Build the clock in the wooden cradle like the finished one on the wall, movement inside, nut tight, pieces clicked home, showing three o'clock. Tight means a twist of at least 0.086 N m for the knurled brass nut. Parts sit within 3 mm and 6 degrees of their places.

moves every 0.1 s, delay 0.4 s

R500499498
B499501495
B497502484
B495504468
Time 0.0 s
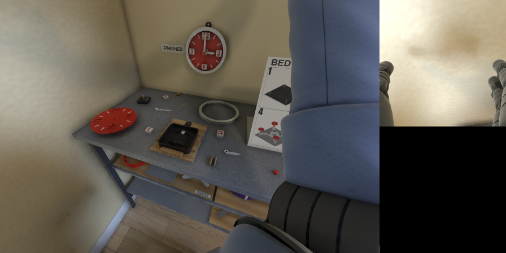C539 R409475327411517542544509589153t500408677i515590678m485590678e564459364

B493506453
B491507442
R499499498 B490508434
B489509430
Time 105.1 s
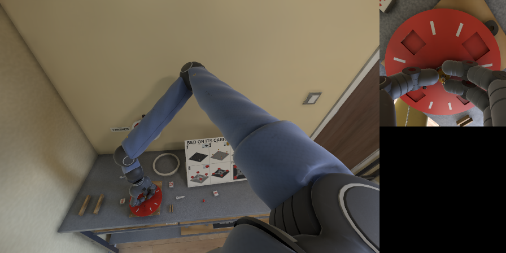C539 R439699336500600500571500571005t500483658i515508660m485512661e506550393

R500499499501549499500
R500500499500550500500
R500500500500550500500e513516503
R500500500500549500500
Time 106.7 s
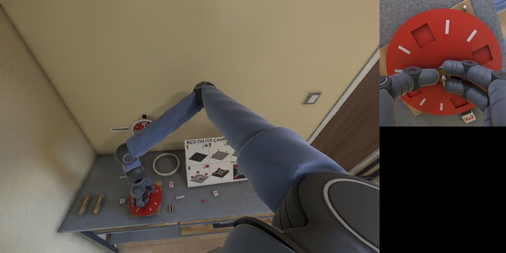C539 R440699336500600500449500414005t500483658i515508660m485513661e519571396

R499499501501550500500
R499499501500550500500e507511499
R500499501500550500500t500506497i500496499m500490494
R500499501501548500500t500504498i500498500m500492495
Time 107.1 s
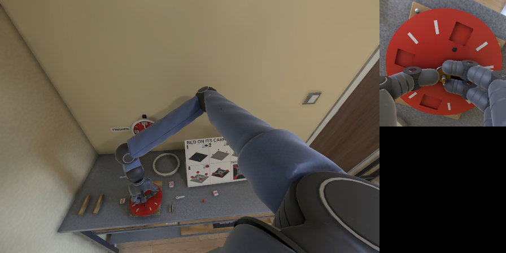C539 R440699336500600500405500470005t500483658i515508660m485513661e521576396

R500499501501540500500t500502499i500499500m500494496e510518498
R500499501500531500500e506508499
R501499501500517500500
R501499501501506500500
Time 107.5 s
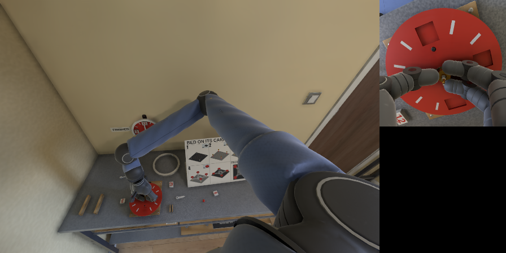C539 R440699336500600500409500542005t500483658i515508660m485513661e523582395

hold
Rt500504498m500493495
Rt500503499m500495497
Rt500501500m500499499
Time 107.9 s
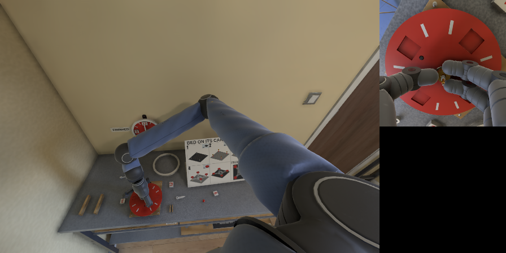C539 R439699336500600499437501578006t500482658i515508660m485513661e524585394

Rt500499500i500501500m500501500
Rt500497500i500503500m500503500
Rt500496500i500504500m500504500
Rt500495500i500506500m500507500
Ri500513501m500509500
Rt500501500i500513501m500510500
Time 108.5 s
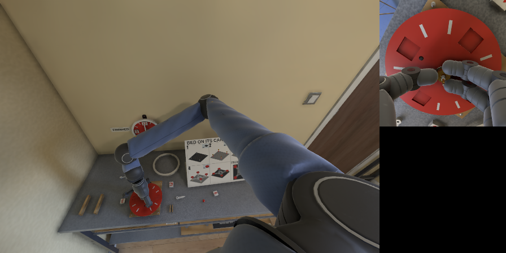C539 R439699336500600500438500578007t500481659i515509660m485513661e524585394

Rt500502500i500512501m500510500
Ri500502500m500502500
R499499498500497500500i500498500m500498500e499493502
R499499498500486500500i500496500e496485503
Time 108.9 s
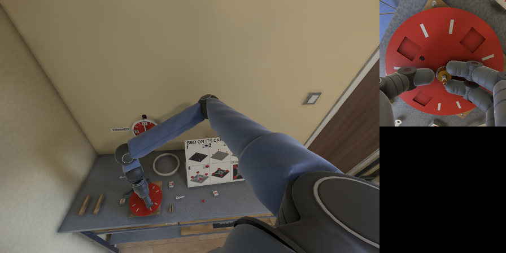C539 R440699336500600500438500579019t500476658i515517660m485518660e524585394

R500499499500474500500m500498500
R500498499500463500500
R500499499500456500500e497490501
R500499499500453500500
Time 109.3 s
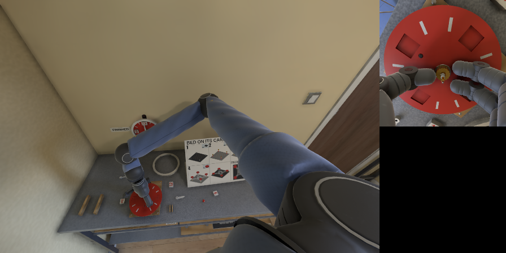C539 R439699336500600500435500576021t500478658i515522660m485522660e524583394

R500499499500452500500e497489501
R499499499500452500500
R499498499500452500500e497486502
R500499499500452500500
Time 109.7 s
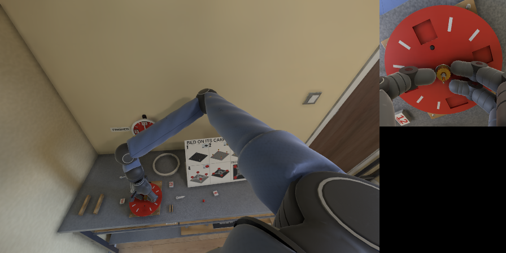C539 R440699336500600500407500537020t500478659i515520660m485521660e522578395

R500498500500452500500
R500499499500452500500e496489500
R499498499500451500500
R499499499500451500500e494486500
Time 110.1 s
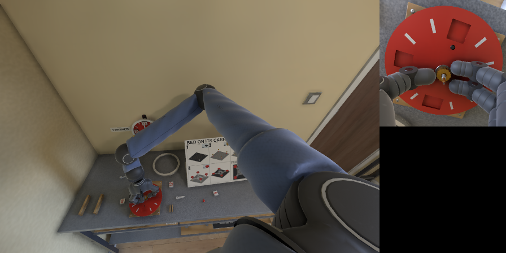C539 R440699336500600500405500468020t500478659i515520660m485521660e520573396

R499499499500451500500
R499498499500450500500
R500499498500450500500e493486499
R500499499500450500500
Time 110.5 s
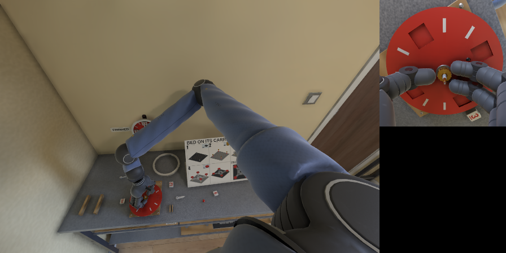C539 R440699337500600500458500409020t500478659i515520660m485521660e517568396

R499498499500450500500
R499499498500450500500e492486498
R499499498500449500500
R499499498500450500500
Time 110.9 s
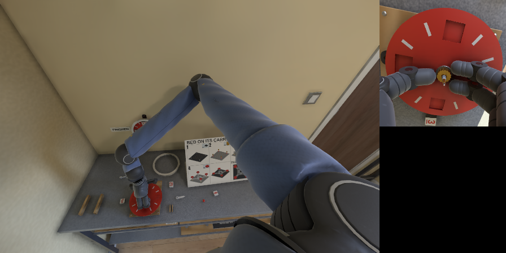C539 R439699337500600500531500405020t500478659i515520660m485521660e514561395

R500500498500450500500e491487498
R499498499500450500500
R500498499500450500500e489483496
R500498498500450500500
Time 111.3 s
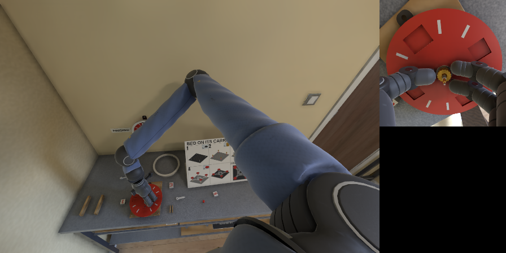C539 R439701336500600499587500451020t500478659i515520660m485521660e510557394

R500499498500450500500
R500498499500451500500e491485496
R500499499500455500500e498495499
R500499499500462500500e512514505
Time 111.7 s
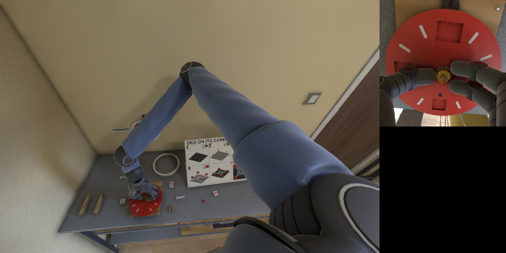C539 R439699336500600500597500523020t500478659i515520660m485521660e505548393

R500499499500474500500e514517506
R500499499500488500500
hold
hold
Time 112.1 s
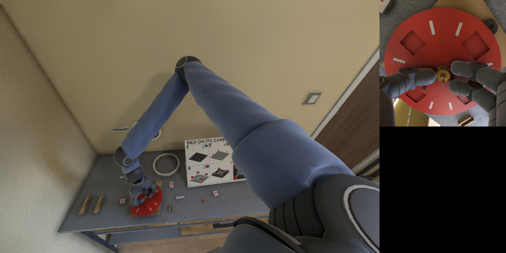C539 R440699336500600500566500575020t500478659i515520660m485521660e501543391

hold
Rt500504500i500495500m500495500
hold
Rt500504500i500495500m500495500
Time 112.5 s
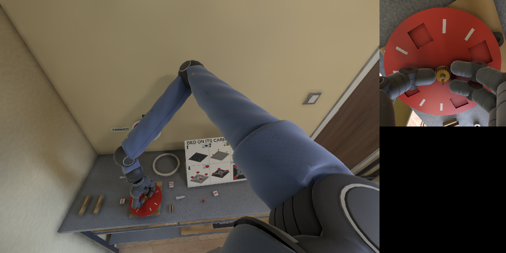C539 R439699336500600500546500589020t500478659i515520660m485521660e504547392

Rt500498500i500495500m500495500
Ri500495500m500495500
Ri500495500m500495500
Ri500495500m500500499
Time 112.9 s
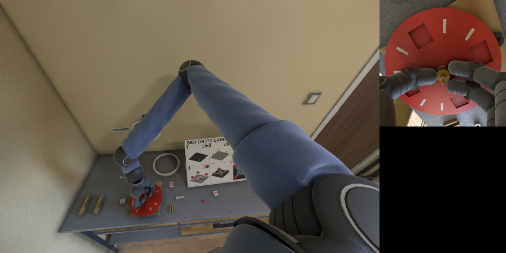C539 R439699336500600500546500589013t500481659i515516660m485517660e504547392

Rt500502500i500500499m500499500
Rt500507497i500498498m500496498
Rt500510496i500495497m500493497
Rt500509495i500494497m500492496
Rt500509495i500493496m500491495
Rt500510495i500492496m500490495
hold
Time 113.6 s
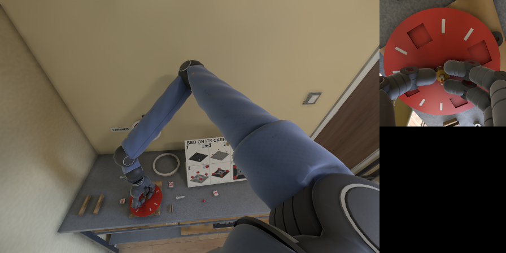C539 R439699336500600500546500589008t500481658i515511660m485512660e504547392

R500499499500505500500
R500499498500516500500
R500499498500529500500
R499499498500541500500m500489494
R500499499500548500500t500511494i500491495m500488493
R499499499500550501500t500513493i500490494m500487492e513514504
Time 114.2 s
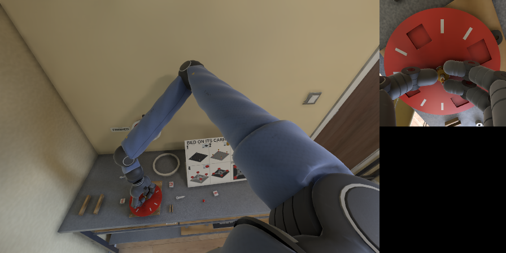C539 R440699336501600500551500586008t500481658i515510660m485512661e504547393

R500499499501550500500i500489494
R499499499501550500500m500486492
R500499499500550500500
R500499500500550500500e513517503
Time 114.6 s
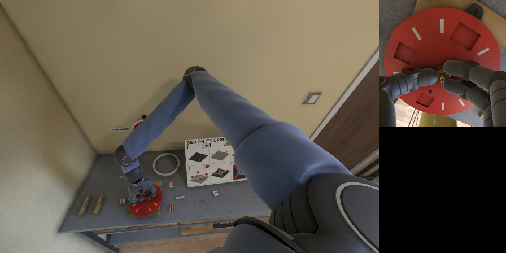C539 R439699336500600499592500540007t500482658i515510660m485512661e508553394

R500499500500550500500t500512493i500491494m500487492
R500499500501550500500t500513493i500490494m500486492e510514502
R500500500501550500500m500485491
R500500500500551500500t500511494i500493495m500485491e510514501
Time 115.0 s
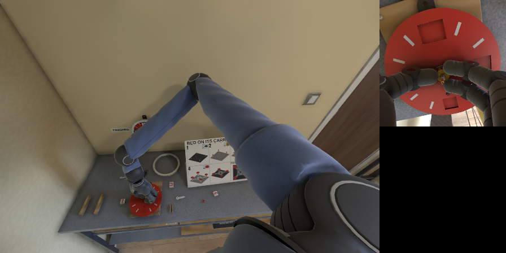C539 R440700336500600499595500468007t500482658i515510660m485512661e512560395

R500500500500551500500t500512493i500495497m500483489
R501501499500551500500t500511494i500496498
R501501499500550500500i500498499m500481488e508513500
R501501499500549500500
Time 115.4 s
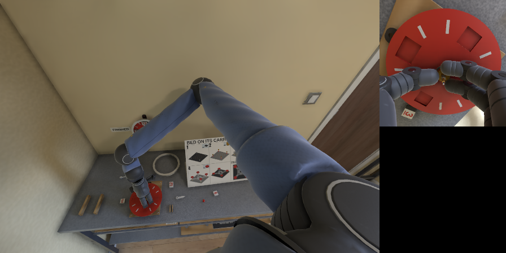C539 R439699336500600500549500413005t500483658i515506658m485514662e516566396

R500500499500549499500i500501501
R500500499500549499500
R500500498500549499500t500511495i500502502m500477486e505512499
R500500498501548499500i500504503m500479488
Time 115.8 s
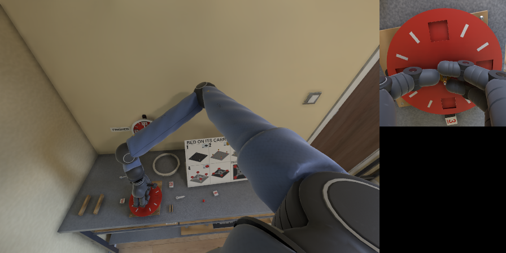C539 R439698336499600499486499401002t500484657i515502656m485515662e519571396

R499500497501549500500t500511495i500499499m500482492
R498500496500549500500t500511495i500498499m500490497
R497500497500548500500t500511495i500496499e503512498
R497500497500548500500m500495499
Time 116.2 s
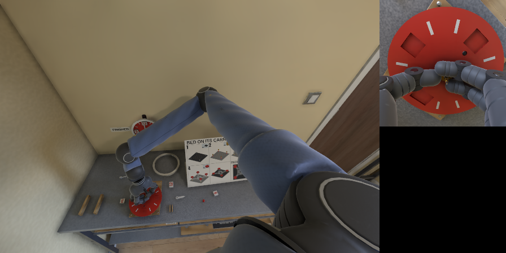C539 R440699337500600500419499441000t500487656i515498655m485513661e522576396

R496500498500548500500t500511494i500496499e502510498
R496500499500549500500t500512494m500495498e502509498
R496500499501544500500m500495498e498502499
R496501500500536500500t500513493i500496498e499501499
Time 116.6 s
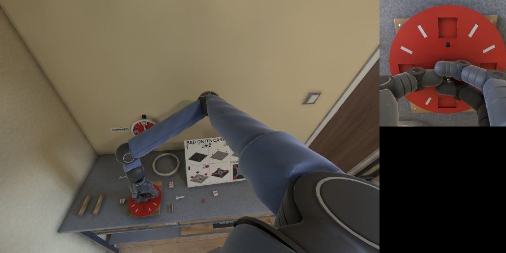C539 R440699336500600500400500508000t500489657i515498655m485500656e524582395

R496501501500523500500e502505499
R496501501500510500500
Rm500495497
hold
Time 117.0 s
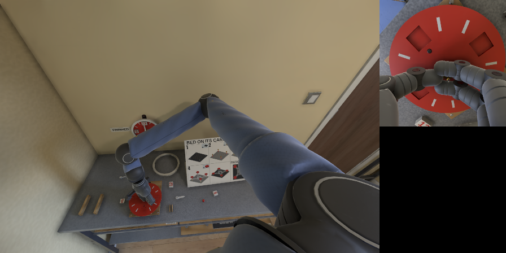C539 R440698336500600500427500568000t500489657i515497656m485499656e524584395

hold
Rt500510494i500499499m500498498
Rt500501498i500510502m500509502
Rt500492501i500520504m500519504
R497500502t500489502i500518504m500520504
R497499503i500521506m500518504
Ri500526507m500518505
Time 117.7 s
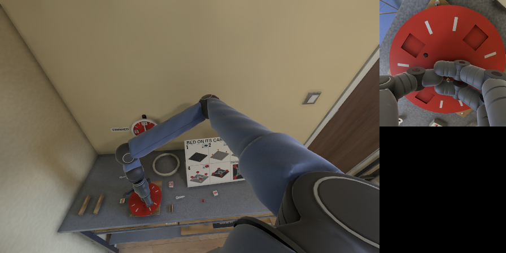C539 R440698336500600500437500578000t500488657i515497656m485499656e525585395

Ri500530508m500516505
Ri500534510m500515506
Ri500538510m500514506
Ri500541511m500506503
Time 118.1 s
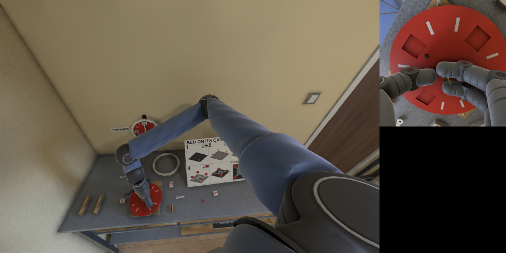C539 R440699335500600500437500578005t500479658i515501653m485512656e525586395

Ri500524507m500496500
Ri500493500m500492498
Ri500485500
Ri500483499m500496499
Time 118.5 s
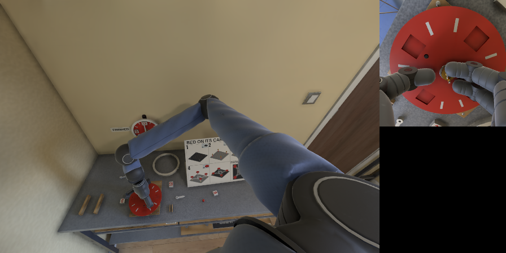C539 R439698336499600501437499578024t500478659i515520656m485528661e524585395

Ri500487499
Ri500494499
Ri500498499
Ri500501499
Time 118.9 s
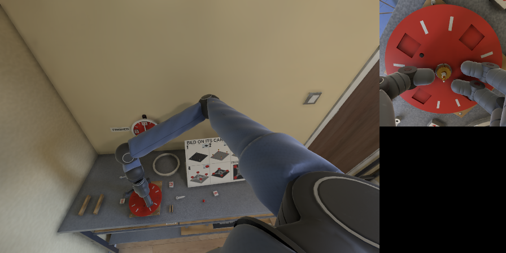C539 R440699336500600500438500578030t500477659i515535662m485524661e525585394

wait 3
R499496499t500495500i500505500m500505500e504507499
R499492500e507509499
R496485504502500501500t500496500e504496502
R490478509503499504500e500476505
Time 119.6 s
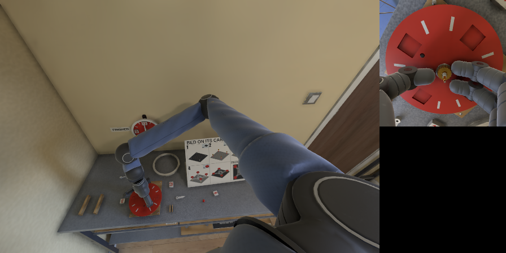C539 R440699336500600500437500578022t500477659i515521660m485521660e525585394

R480475520507497509500e499457508
R472476530511495513500e506462508
R465482540515494517500e518484506
R459491549518494520500t500514496e526502504
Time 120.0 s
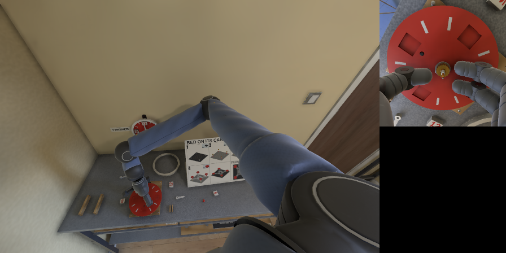C539 R439696337499600501437499578031t500473659i515526660m485526660e526586394

R454501557520495521500t500526495e528514502
R504506497498500497500i500505500m500505500e501502500
Rt500509500
R513492478496500496500t500497502
